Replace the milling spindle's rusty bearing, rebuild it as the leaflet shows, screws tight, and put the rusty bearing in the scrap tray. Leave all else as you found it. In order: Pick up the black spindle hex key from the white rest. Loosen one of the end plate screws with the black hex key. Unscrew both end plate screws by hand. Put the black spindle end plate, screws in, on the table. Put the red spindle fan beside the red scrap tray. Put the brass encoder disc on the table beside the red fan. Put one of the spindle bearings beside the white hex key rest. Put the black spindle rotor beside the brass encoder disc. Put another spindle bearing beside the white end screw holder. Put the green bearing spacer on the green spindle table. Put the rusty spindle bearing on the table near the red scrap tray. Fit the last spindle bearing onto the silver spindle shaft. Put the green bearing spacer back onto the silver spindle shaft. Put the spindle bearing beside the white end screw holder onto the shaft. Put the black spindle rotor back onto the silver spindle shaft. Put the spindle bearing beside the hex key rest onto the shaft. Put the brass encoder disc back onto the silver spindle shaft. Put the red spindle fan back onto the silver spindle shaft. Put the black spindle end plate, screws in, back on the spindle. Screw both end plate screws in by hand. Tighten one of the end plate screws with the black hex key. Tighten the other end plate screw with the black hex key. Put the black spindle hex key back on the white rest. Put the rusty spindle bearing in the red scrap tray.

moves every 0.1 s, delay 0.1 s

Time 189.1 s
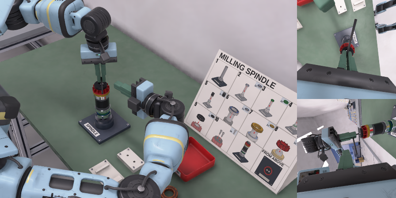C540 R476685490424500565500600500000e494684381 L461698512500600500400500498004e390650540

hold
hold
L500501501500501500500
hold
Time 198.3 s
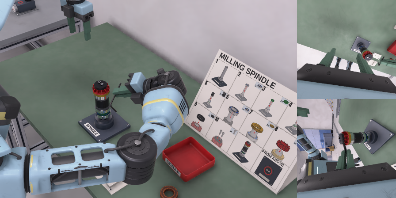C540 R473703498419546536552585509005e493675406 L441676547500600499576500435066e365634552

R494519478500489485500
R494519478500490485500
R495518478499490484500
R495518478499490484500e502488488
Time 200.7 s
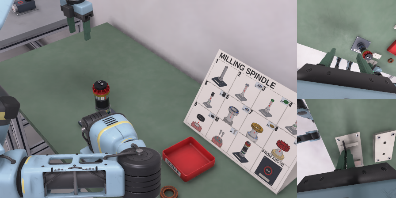C540 R464749454501600500577499564004e496668388 L440676547500600500576500435066e365634552

hold
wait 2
R500505499500500501529
hold
hold
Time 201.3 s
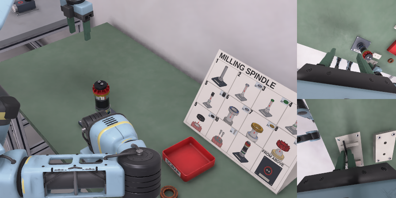C540 R464750454500600500577500564015e496668388 L441676547500600499576500435066e365634552

R500500501500500500500
hold
hold
R500490500
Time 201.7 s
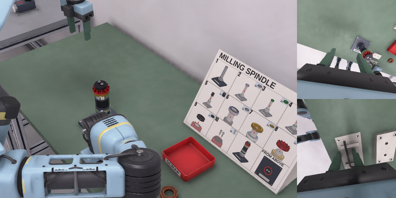C540 R464750454500600500577500564033e496669388 L441676547500600499576500435066e365634552

R501472499
R507465497503502501538
R518473494507505503500
R529484490510508505500e496494453
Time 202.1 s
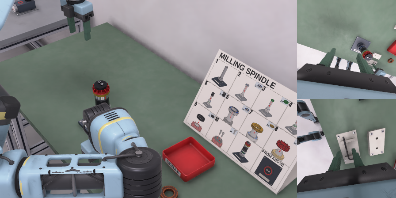C540 R466739453499600504578499562040e496664384 L440676547500600499576500435066e365634552

R536491489513510506500 Le499497499
R539494488514511507500
R541494488514511507500
R541495487514511506500
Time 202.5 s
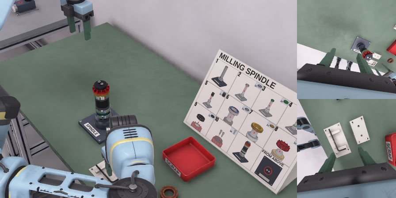C540 R482735448491597523587496549071e493664363 L441676547500600500576500435066e365633551

R541494488515511506500
R541494488515511506500
R542494487515512506500
R541494487514511506500
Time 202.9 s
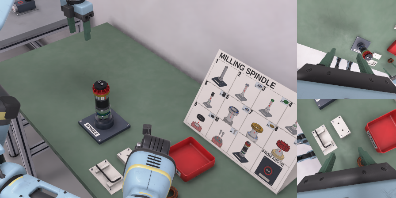C540 R500733443488588545594496533071e487667347 L441676547500600499576500435066e365634552

R541495488514511506500
R533506490512509505500
R520526493507506503500
R509531498
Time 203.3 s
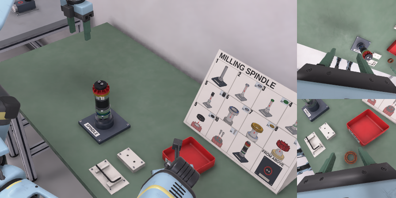C540 R516734438489578562598499518071e483670340 L441676547500600499576500435066e365634551

R503519500
R500506500500500500500
hold
hold
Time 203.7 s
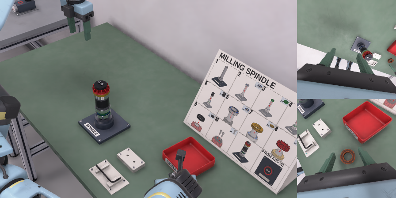C540 R517741437489577563599500517071e484672342 L441676547500600499576500435066e365634552

hold
R499514500
R499525499
R499521499
R500509500
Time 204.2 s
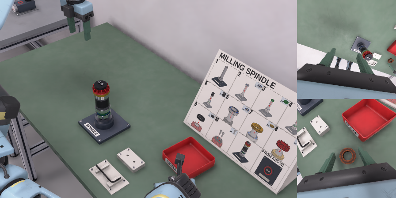C540 R517747437489577563599500517071e484674343 L441676547500600499576500435066e365634551

R499503500
Re501497501
hold
R501499501501500500460
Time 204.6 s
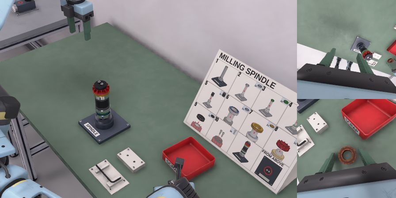C540 R517749437489577563599500517071e485674343 L441676547500600500576500435066e365634551

R500500500500500500460
R500500500500500500460
R500500500500500500460
R500500500500500500490
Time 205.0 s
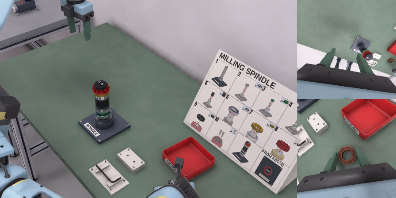C540 R517749437489577563599500517054e485674344 L441676547500600499576500435066e365634551

R500500500500500500490
R500500500500500500490
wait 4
R502481503500501500500
R504464507500502500500
R506467510500507500500
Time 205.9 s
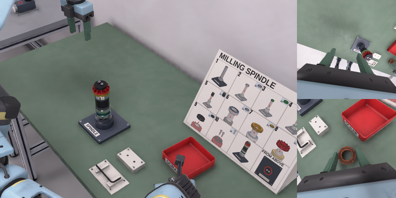C540 R518744438490576564599500516054e484673343 L441676547500600499576500435066e365634552

R506482512500512500500
R508491514500515500500
R509496514500517500500
R509497514500518500500
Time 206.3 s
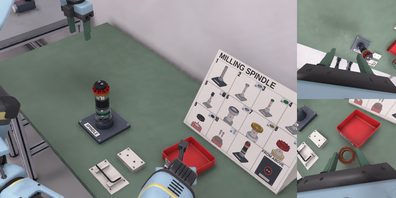C540 R521736444502577564600500497054e485671343 L441676547500600500576500435066e365634551

R509497513500518500500
R508497513500518500500e506492510
R508497513500518500500e507494513
R509496513500518500500
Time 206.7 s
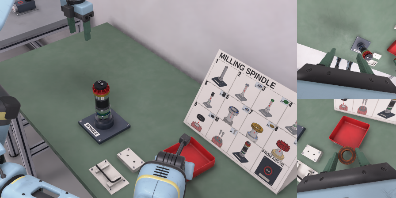C540 R524735450519577561596500471054e487669347 L441676547500600499576500435066e365634551

R509498513500518500500
R508498513500518500500
R508497513500518500500
R508497512500518500500
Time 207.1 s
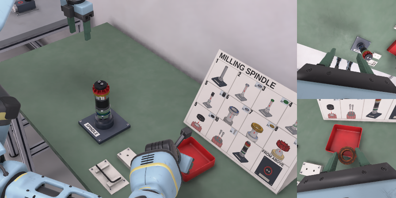C540 R528734455534577554585500447054e490669353 L441676547500600500576500435066e365634551

R509497512501518500500
R509498512501518500500
R508502512500516500500e507501525
R508512513500511500500e506503524
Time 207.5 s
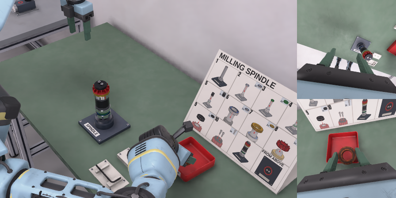C540 R532734461547577544568500426054e493670362 L441676547500600500576500435066e365634551

R508521514500507500500
R507529513
R507529512
R504523507
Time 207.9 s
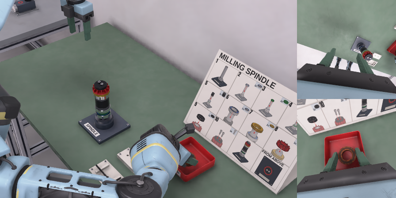C540 R535744467551577539561500421054e495674372 L441676547500600500576500435066e365634551

R501514502
hold
hold
hold
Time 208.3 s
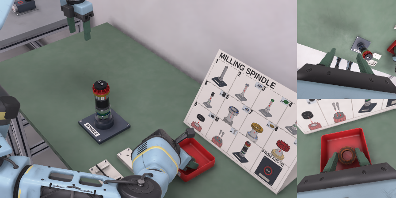C540 R536748468551576539561500421054e495677375 L440676547500600500576500435066e365634551

R500503499500501500511
hold
R500501500500500500500
hold
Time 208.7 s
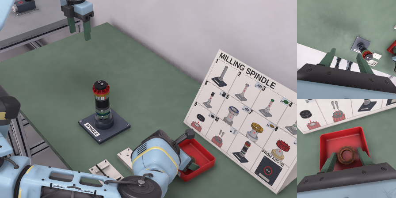C540 R536749468551576539560500420065e495678376 L441676547500600499576500435066e365634551

R499497499
R497482498e501488495
R494466495500500500523
R488461490
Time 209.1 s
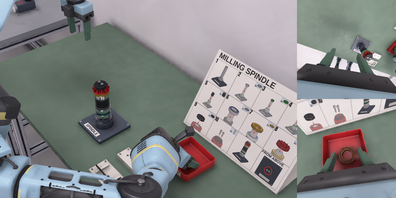C540 R535744467552576539560500420065e495676375 L441676547500600499576500435066e365634551

R483464486
R476468481
R470470476e492486470
R468471474
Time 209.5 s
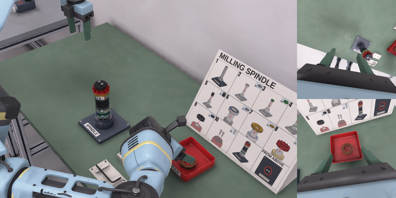C540 R526728460552576539560500420088e494669365 L441676547500600499576500435066e365634551

R470473476
R481485485
R494494495
hold
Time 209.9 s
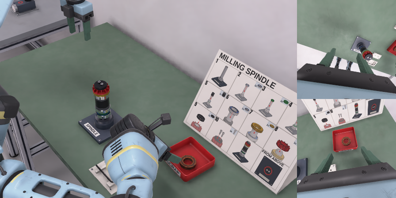C540 R516719452552576539560500420088e490665354 L440676547500600499576500435066e365633552

hold
hold
hold
hold
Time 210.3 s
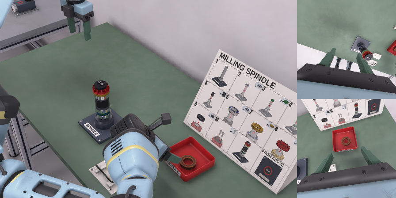C540 R516719452552576539560500420088e490665354 L441676547500600499576500435066e365633552

hold
hold
hold
hold
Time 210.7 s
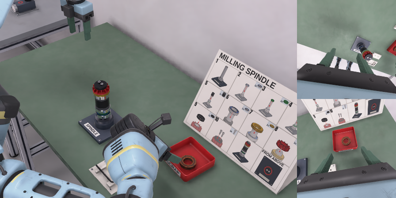C540 R516719452552576539560500420088e490665354 L441676547500600499576500435066e365633551

done
